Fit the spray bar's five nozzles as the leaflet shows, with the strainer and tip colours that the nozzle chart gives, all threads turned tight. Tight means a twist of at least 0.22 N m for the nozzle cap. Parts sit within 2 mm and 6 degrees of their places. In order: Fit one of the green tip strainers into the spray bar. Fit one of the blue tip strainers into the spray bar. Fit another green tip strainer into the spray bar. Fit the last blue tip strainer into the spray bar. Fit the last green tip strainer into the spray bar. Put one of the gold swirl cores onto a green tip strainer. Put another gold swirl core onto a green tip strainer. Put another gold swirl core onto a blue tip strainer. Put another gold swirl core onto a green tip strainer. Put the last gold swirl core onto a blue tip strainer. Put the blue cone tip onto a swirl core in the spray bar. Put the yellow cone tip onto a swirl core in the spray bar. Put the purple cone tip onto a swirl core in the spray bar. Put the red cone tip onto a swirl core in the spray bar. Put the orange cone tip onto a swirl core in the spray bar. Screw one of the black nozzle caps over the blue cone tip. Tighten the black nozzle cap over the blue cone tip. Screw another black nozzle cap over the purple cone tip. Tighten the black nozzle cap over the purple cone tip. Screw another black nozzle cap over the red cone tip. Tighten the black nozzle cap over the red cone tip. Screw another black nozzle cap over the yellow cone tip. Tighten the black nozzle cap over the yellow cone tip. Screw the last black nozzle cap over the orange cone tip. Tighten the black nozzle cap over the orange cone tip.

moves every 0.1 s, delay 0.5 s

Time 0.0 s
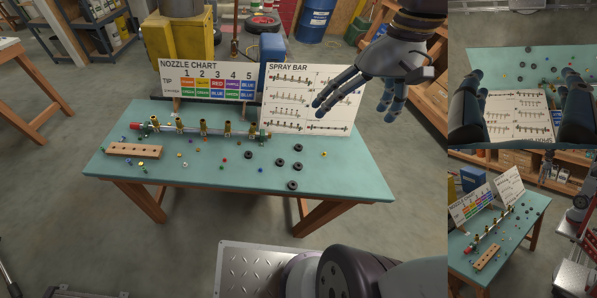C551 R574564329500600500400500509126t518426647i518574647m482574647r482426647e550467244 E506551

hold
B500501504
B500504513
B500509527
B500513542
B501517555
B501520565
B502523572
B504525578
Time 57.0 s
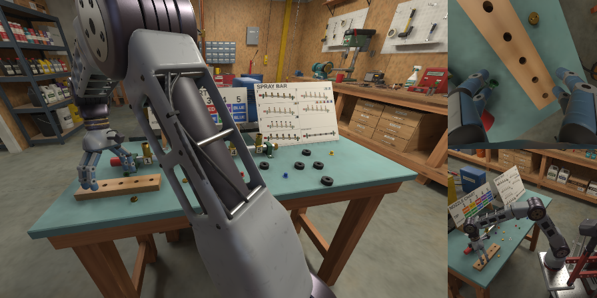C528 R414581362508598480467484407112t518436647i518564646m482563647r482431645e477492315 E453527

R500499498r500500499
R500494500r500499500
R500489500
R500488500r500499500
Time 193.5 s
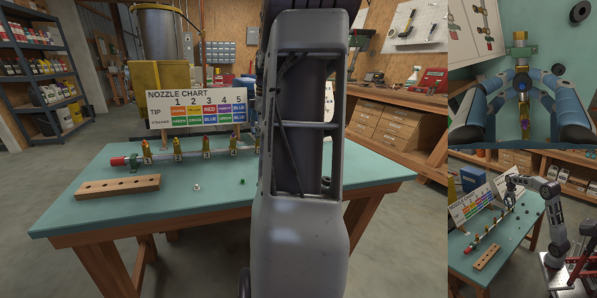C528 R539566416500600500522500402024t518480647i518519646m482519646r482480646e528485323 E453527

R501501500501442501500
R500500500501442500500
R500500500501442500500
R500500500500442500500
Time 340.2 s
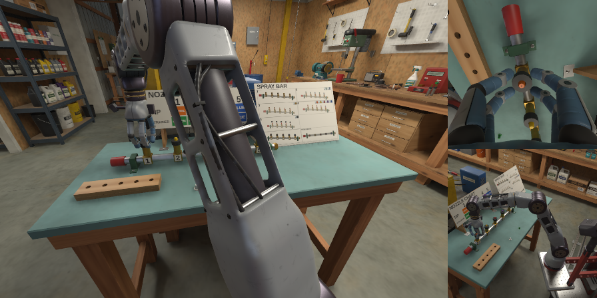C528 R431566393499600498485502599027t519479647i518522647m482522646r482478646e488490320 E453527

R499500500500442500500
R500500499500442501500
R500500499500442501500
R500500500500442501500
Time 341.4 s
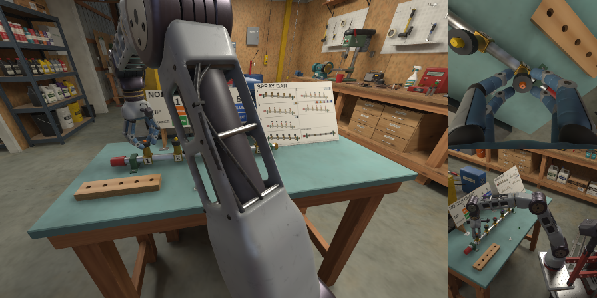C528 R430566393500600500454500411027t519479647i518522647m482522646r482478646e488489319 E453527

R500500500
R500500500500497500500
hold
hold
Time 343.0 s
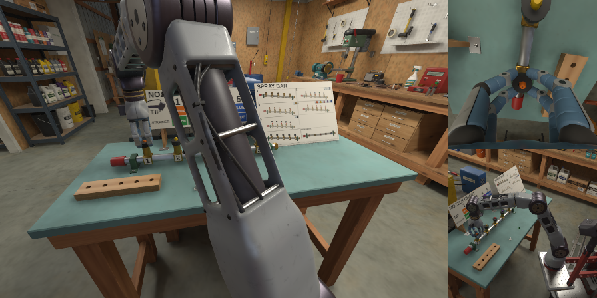C528 R430566393500600500536500407012t519486647i518514647m482516647r482485646e488489319 E453527

R500499500500558499500t499508496i500487494
R500499500500558499500
R500499501500558500500
R500499501500558500500
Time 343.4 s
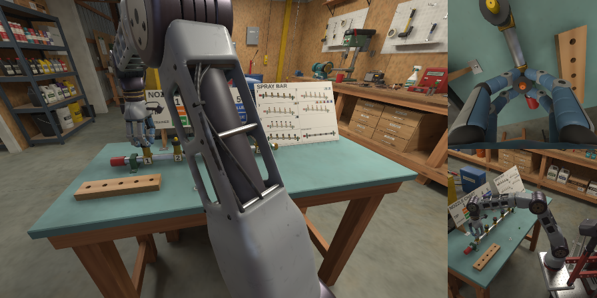C528 R430566393500600500484500401006t519490645i518512645m482514646r482487645e488489319 E453527

R500499501500558500500
R500499501500558499500
R501499501500558500500
R501499501500558500500
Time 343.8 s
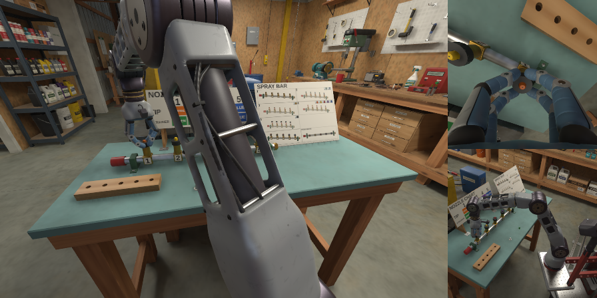C528 R430566393500600500413500451005t519490645i518511645m482514646r482487645e488489319 E453527

R501499500500558500500
R501499500499558499500
R501499500499558500500
R501499501500558500500
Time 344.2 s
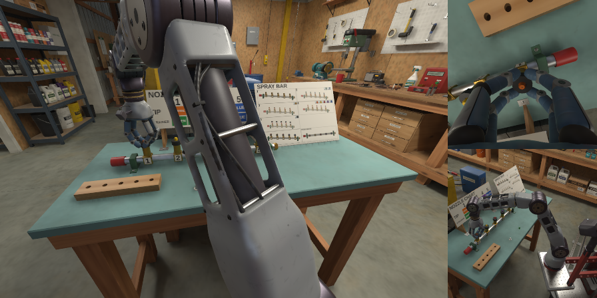C528 R430566393500600500404500529005t519490645i518511645m482514645r482487645e488489319 E453527

R501499500500558499500
R501499500500558499500
R501499500500558500500
R501499500500558500500
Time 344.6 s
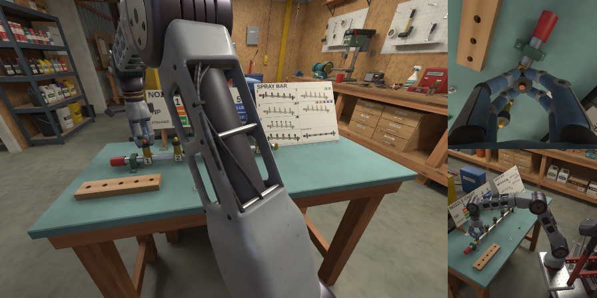C528 R430566393500600500454500589005t519490645i518511645m482514645r482487645e488489319 E453527

R501499500500558500500
R501499500500558499500
R501499499500558500500
R501499499500558500500
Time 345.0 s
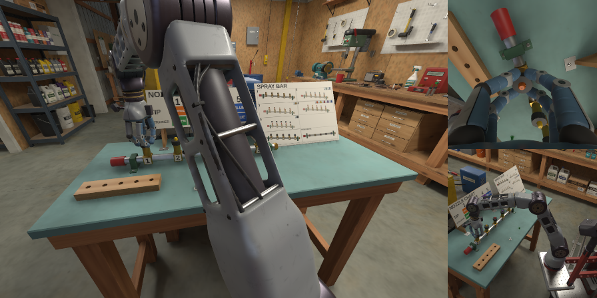C528 R430566393500600500532500595005t519490645i518511645m482514645r482487645e488489319 E453527

R501499499500558500500
R500499500499558499500
R500499500499558500500
R500499500500554500500
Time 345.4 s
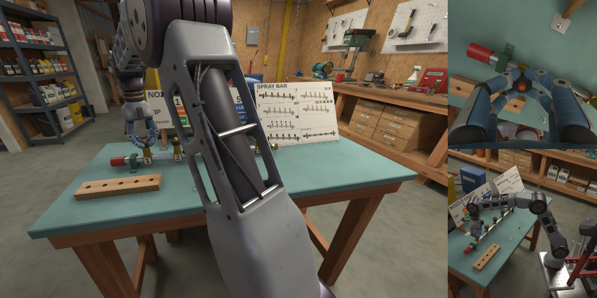C528 R430566393500600500586500552005t519490645i518511645m482514645r482487645e488489319 E453527

R500499500501536500500
R500499500t499509496i500486493m500485493r500515493
R500499500500503500500
hold
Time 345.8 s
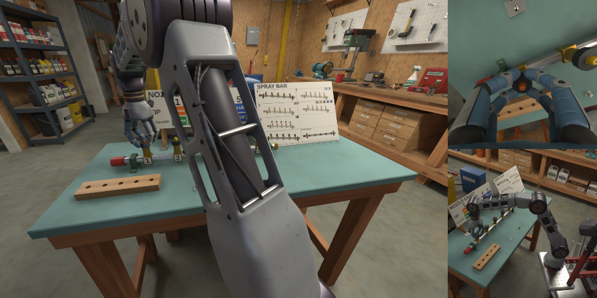C528 R430567393500600499597500474005t519490645i518511645m482514645r482487645e488489319 E453527

hold
hold
hold
R500498500
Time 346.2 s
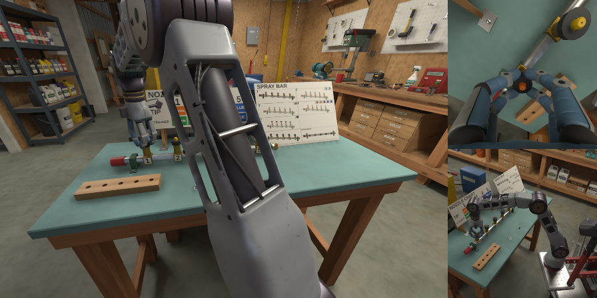C528 R430567393500600500578500437004t519490645i518511645m482514645r482487645e488489319 E453527

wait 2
R500498500500499500500t499507497i500489495m500487495r500513495
R500498500500498500500t499499499i500497498m500495498r500505498
R500498500500497500500t499491501i500507501m500504500r500495500
R500498500500496500500t499489502i500510502m500508501r500492501
R500498500500490500500t499489502i500511502m500508501r500492501
R500500500500482500500i500507501r500494501
R500501500500466500500t500498500i500503500m500502500r500498500
R500501500500452500500
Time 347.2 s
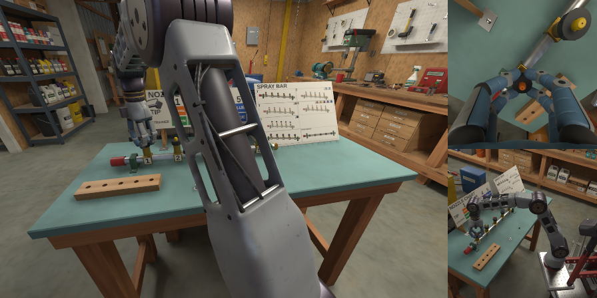C528 R430566393500600500579500438005t519490645i518511645m482514646r482486646e488489319 E453527

R500500500500444500500t500501500i500499500
R500500500500442500500
R500500500500442500500
R500500500500442501500
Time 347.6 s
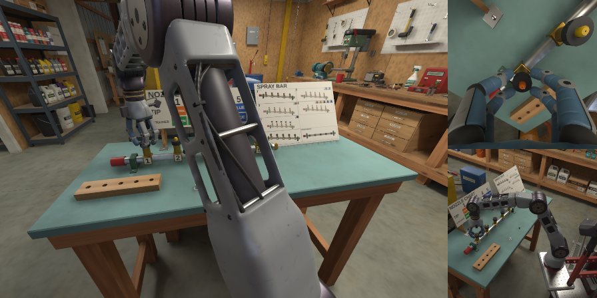C528 R430566393500600500589500454029t518477647i518522647m482522646r482478646e488489319 E453527

R500500500500442501500
R500500500500442501500
R500500500500442500500
R500500500500442500500
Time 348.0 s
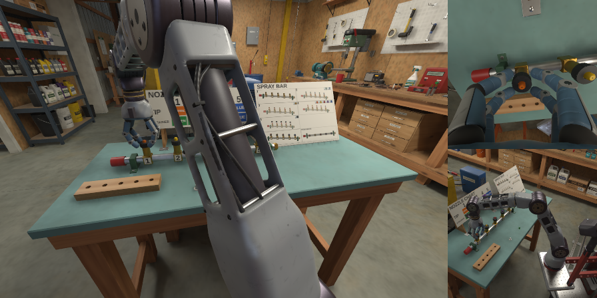C528 R430566393500600500596500529027t518478647i518521647m482522646r482478646e488489319 E453527

R500500500500442500500
R500500500500442501500
R500500500500442501500
R500500500500442500500
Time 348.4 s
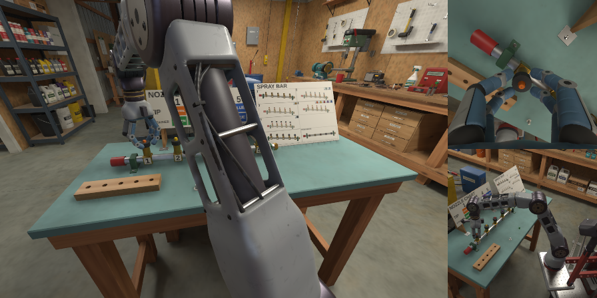C528 R430566393500600500546500589027t518478647i518521647m482522646r482478646e488489319 E453527

R500500500500441500500
R500500500500441500500
R500500500500442501500
R500500500500442500500
